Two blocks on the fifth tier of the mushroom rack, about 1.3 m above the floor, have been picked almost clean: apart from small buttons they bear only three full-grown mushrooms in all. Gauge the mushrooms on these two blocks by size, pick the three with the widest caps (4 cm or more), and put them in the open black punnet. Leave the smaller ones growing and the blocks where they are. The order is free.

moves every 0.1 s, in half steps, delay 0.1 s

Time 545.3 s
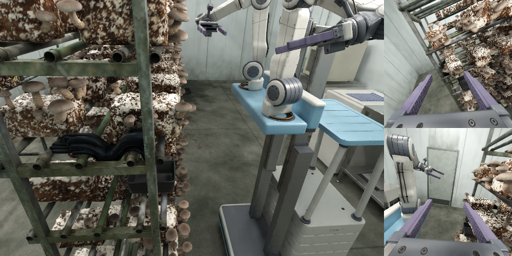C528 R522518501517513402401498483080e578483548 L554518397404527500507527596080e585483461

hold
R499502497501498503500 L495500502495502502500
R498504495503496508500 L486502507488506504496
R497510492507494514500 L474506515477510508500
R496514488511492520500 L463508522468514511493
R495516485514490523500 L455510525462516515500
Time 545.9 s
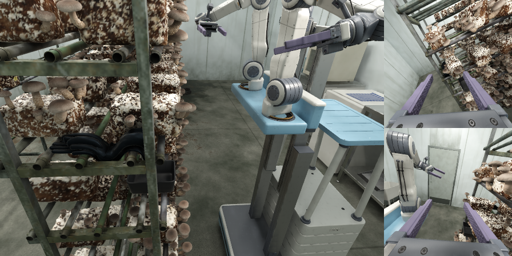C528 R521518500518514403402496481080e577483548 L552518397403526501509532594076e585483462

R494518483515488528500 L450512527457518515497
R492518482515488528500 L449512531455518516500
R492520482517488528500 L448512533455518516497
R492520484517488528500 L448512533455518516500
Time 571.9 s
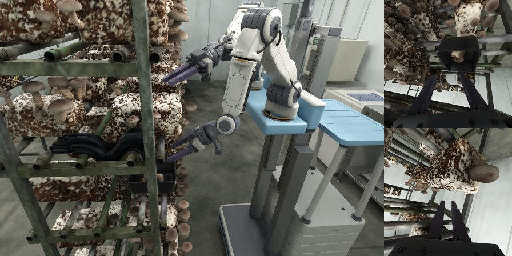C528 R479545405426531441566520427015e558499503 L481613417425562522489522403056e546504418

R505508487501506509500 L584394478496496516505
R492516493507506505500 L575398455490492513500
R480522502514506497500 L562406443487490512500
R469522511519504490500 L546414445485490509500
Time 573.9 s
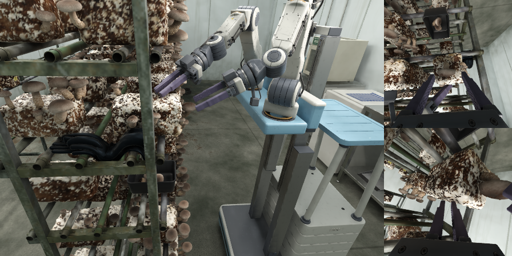C528 R472553404431543443571525434015e553503500 L499561404413549494507499400067e588483454

L452528502
L466520499
hold
hold
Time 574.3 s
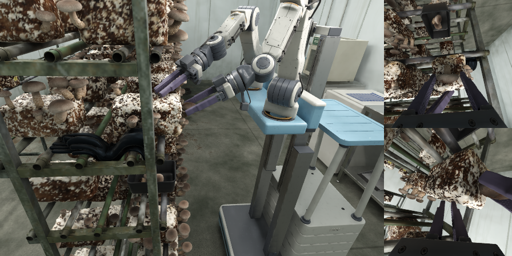C528 R472553404431543443571525434015e553503500 L493565405413549494506499400061e583483449

L497502501500500500494
hold
L500500500500500500494
L500500500
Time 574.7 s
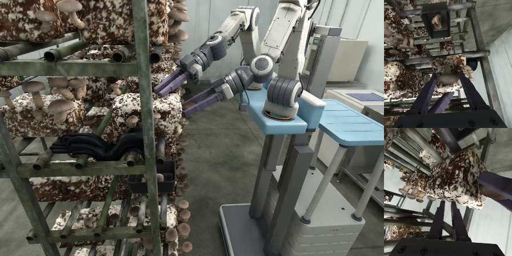C528 R472553404431543443571525434015e553503500 L492566405413549494507499400050e582483448

L500500500500500500494
hold
L500500500500500500494
hold
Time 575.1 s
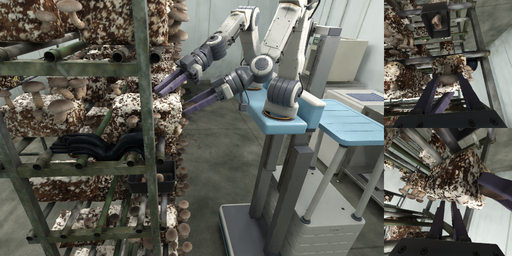C528 R472553404431543443571525434015e553503500 L492566405413549494507499400046e582483448

L500500500500500500494
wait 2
R500514500 L501496498
L503490499
R498516499 L504484500
R498518499 L507480499
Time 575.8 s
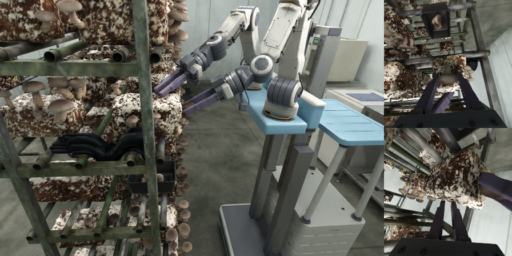C528 R472553404431543442571525434015e553503500 L492565405413549494507499400045e582483448

L509474499
L509472499
L508476501
hold
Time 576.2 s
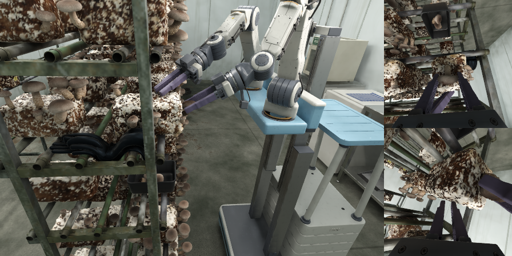C528 R472552404431542442571524434014e553503501 L492564405414550494507499400045e584483449

L506484500
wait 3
R499528502
R499530502 L506484500
L506482500
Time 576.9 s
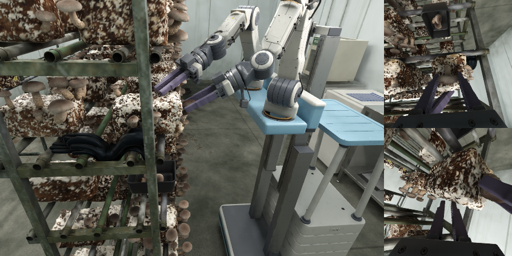C528 R472552404431542442571524434014e553503501 L493563405414550494507499400045e584483450

L506478500
hold
L506478500
hold
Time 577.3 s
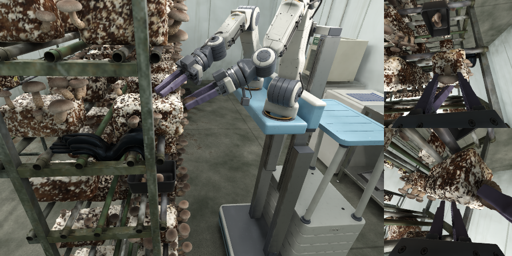C528 R473553404431543442571524434015e553503500 L493560405413549494507499400045e585483451

hold
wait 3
L496502498
hold
L496502498
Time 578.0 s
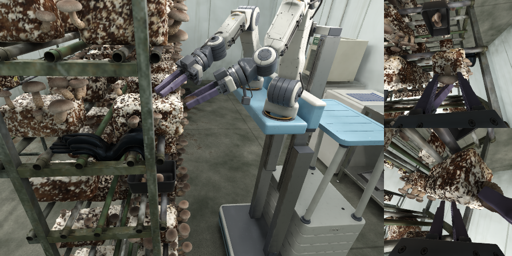C528 R473553404431543442571524434015e553503500 L494560405413549494507499400045e586483452

hold
hold
R504514506 L519496501
R512506513505500498503 L538494502500502500500
R524498521 L554504505500506500500
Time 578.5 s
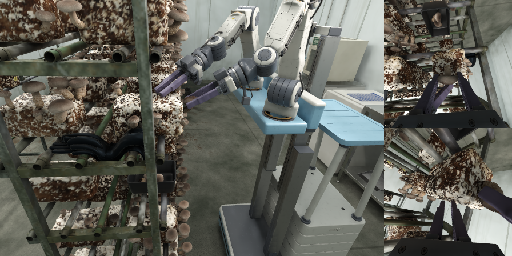C528 R472553404431543442571524434015e553503500 L494560405413549494507499400045e586483452

R536488528503498497509 L555524507503514499500
R540480529 L543558511503524499500
R540474529501498498510 L526590511504532500500
R538472528 L508614512504540500500
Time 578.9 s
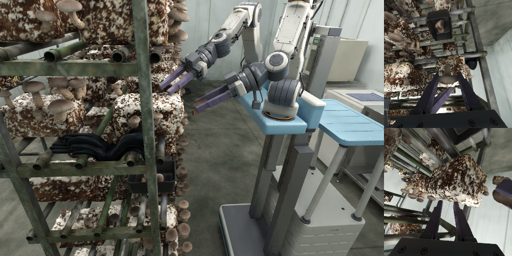C528 R477551407432544442571524434036e556500504 L502564406413549501499500400045e587483452

R536476528500498500509 L494628515504544500500
R536480528 L481632516504546500500
R534484527500498500509 L471634518504546500500
R533486526 L460632518504544502500
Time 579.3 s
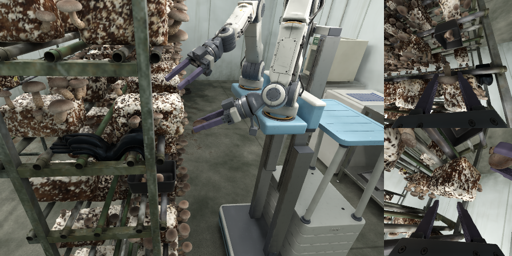C528 R483547412432544441572524435054e560495509 L501584408416549522476502403045e575488430

R530488527501498498509 L451630519504544502500
R530492527 L439622518502544501500
R530494527503498499507 L426612517499544497500
R532494528 L415594517495542496500
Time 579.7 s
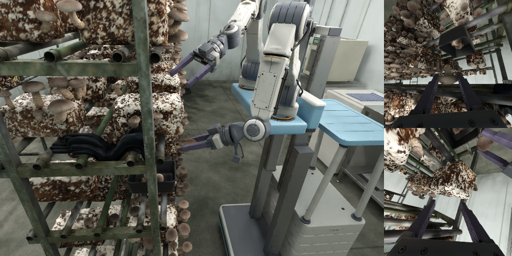C528 R488546416433545441573524436070e563492514 L493603410424548543453504412045e559503409

R531496530503498499500 L410580515494536493500
R529498529 L420564511493526495500
R524500525 L436550509
R517500518 L459530505498506499500
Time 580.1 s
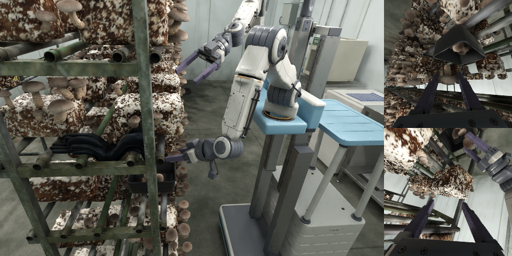C528 R492545420434546441574525437070e566489518 L480616412434552555437503422045e545517404

L478516502
R505500504
hold
hold
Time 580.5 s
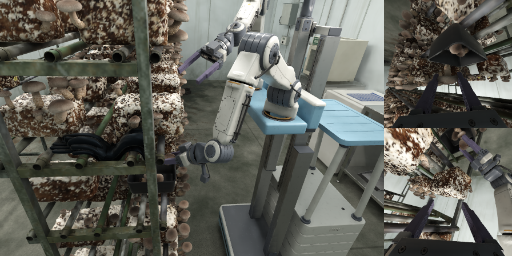C528 R494545422434546441574525437070e567488520 L476619413435552556436503423045e541521403

hold
hold
hold
L503498499
L504498500
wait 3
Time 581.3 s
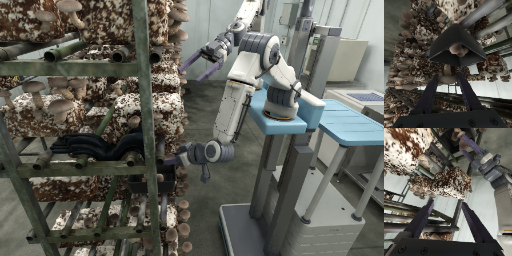C528 R494545422434546441574525437070e568488520 L476618413435552556436503423045e541521403

hold
L502494494500506504500
L505488489500514511500
L506482481500522517500
L502482479497528523500
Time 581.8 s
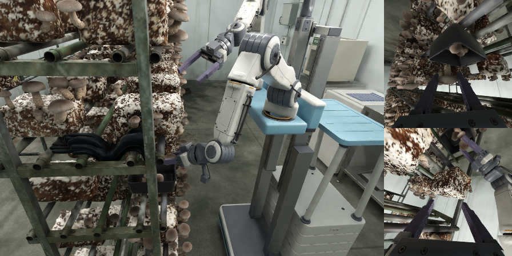C528 R494545422434546441574525437070e568488520 L477618412436551557434502425045e542521403

L491494485495534524500
L473514498492536520500
L446542515487534512500
L428566529481530503500
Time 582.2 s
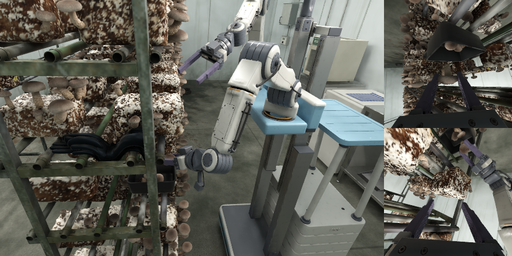C528 R494545422434546441574525437070e568488520 L476616410440545566423492437045e541527399

L424578538481522499500
L430580539483516495500
L448572533486510497500
L467558523490506498511
